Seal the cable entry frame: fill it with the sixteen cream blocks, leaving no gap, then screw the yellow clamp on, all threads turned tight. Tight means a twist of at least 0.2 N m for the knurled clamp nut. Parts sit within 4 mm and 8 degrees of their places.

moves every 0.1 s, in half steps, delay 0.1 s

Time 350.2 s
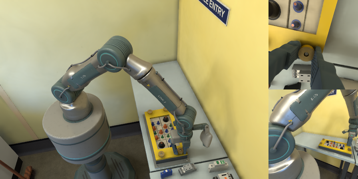C542 R536728392501600500599499485026e471600421

R489496489500624502500
R487496492500626502500
R485496494500626502500
R486496498502614502500
R488496500502596500500
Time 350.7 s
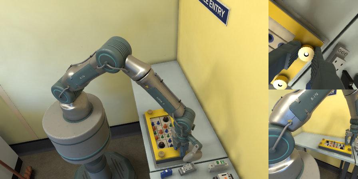C542 R534728389501600499530499405026e470599420

R490496501502572500500
R492496501502548500500
R494496501502528500500
hold
hold
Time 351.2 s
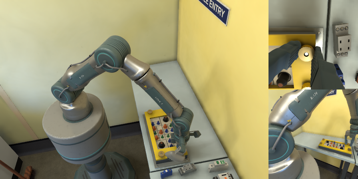C542 R533728389501600499482499402026e470599420

hold
R498496502502500500512
hold
hold
hold
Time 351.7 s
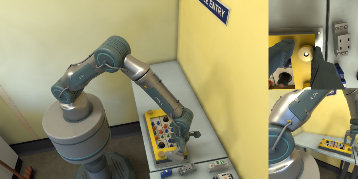C542 R533728389501600499482499402038e470599420

R498496498502492500500
R501496494500476500500
R505496493500446500500
R510496499500412500500
R513498504500388500500
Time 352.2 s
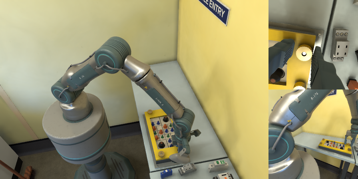C542 R534728388500600500518500402038e470600419

R513498508500380500500
R512498513500380500500
R510496515500380498500
R506496517500380498500
R502496518500380500500
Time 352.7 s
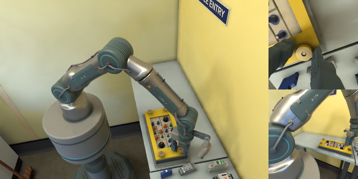C542 R537728391500600499595499468038e472601421

R498496518500380500500
R496496519502380500500
R490496517502380500500
R486498516500380500500
R484498514500380498500
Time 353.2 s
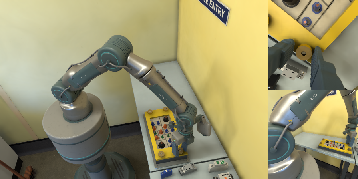C542 R536728395500600499573500568038e472599423

R481496512500380500500
R484496504500406500500
R490498497500450500500
R493500493502486500462
hold
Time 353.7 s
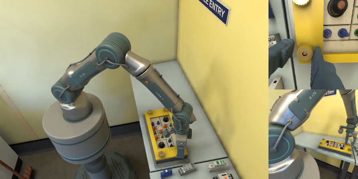C542 R534728396501600500517500599038e470598423

hold
hold
hold
hold
R500496500498516500500
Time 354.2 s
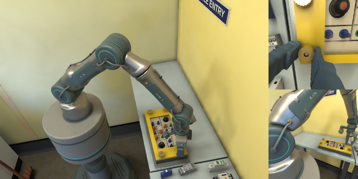C542 R534728396501600500518500598026e470598423

R502496500498542500500
R506496497498570500500
R507496495498592502500
R507496493500604502500
R505496491500608500500
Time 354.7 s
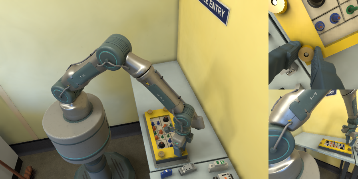C542 R536728395501600500573499568026e471599422

R503496490498610500500
R500496488498610500500
R498496488500610500500
R497496488500610502500
R495496489500604502500
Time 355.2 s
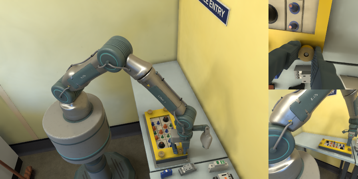C542 R536728392501600500598499479026e471600421

R493496491500592502500
R491496493498576500500
R491496495498554500500
R492496499500534502500
hold
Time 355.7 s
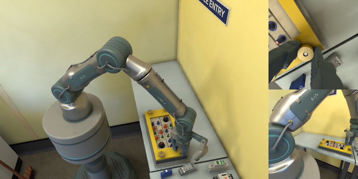C542 R536728390501600500574499433029e471600420

hold
hold
R496496502500502502510
R496496502500502502509
hold
hold
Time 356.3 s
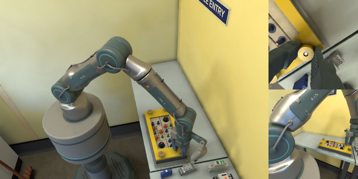C542 R536728390501600499571499429038e471600420

hold
hold
R496496502500500500500
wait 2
R496494501
R498490500
R498480500
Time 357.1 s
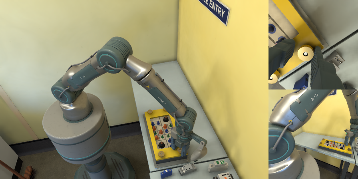C542 R536728390500600500570499429037e471600420

R496468502500500500523
R479448509
R460428517
R448414523
R450422520
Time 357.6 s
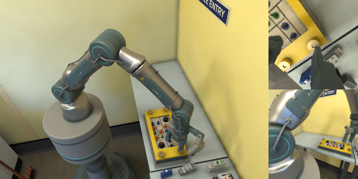C542 R529714392501600499570499429060e462590424

R458432515
R464438515
R466444514
R470452514
R479470509
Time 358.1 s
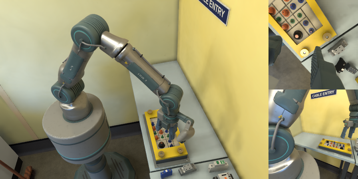C542 R520699396501600499570499429060e450579429

hold
hold
hold
hold
hold
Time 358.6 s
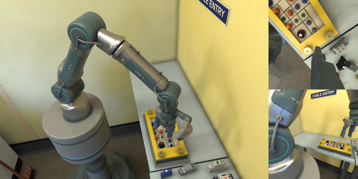C542 R520698396500600500570500429060e449579429

hold
hold
hold
hold
hold
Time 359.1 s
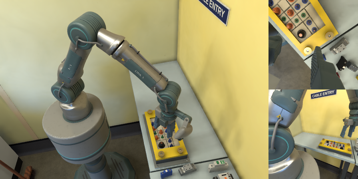C542 R520698396500600500570500429060e449579429

hold
hold
hold
hold
hold
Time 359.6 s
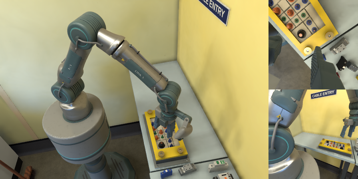C542 R520698396500600500570500429060e449579429

done
